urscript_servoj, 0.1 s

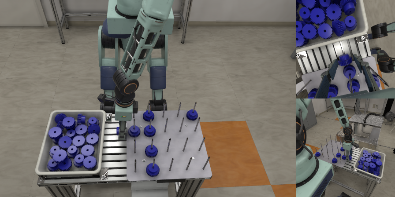R joints -17 60 -23 117 69 16 27, 419 -51 41, -1 -8 -100, -100 0 1, 61. Torso joints 346. Base. Camera 958 -6 871, -64 6 -76, 5 100 4
servoj([-0.3013, 1.0557, -0.4033, 2.0391, 1.2100, 0.2832, 0.4637])
rq_move(143)
set_torso([0.346])
set_base([0.000, 0.000, 0.0000])

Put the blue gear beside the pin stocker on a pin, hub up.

servoj([-0.0154, 1.0433, -0.3093, 1.9951, 1.2470, 0.4540, 0.1982])
set_base([0.000, 0.000, -0.0001])
